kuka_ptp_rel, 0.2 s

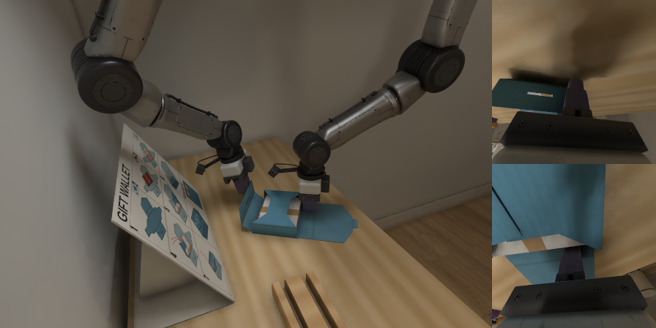R joints 9 4 -89 69 10 -66 27, 133 51 13, 0 0 -100, 85 -53 0, 0. L joints 16 40 -78 87 45 -49 -70, 243 201 47, -12 -20 -97, 84 -54 0, 0. Torso joints 741. Base. Camera -428 372 516, 84 -23 -49, -31 -95 -9

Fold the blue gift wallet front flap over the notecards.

R: GRIP(0.4)
L: PTP_REL {A1 -0.33, A2 -0.20, A3 -0.04, A4 1.21, A5 -0.15, A6 -0.56, A7 0.81}
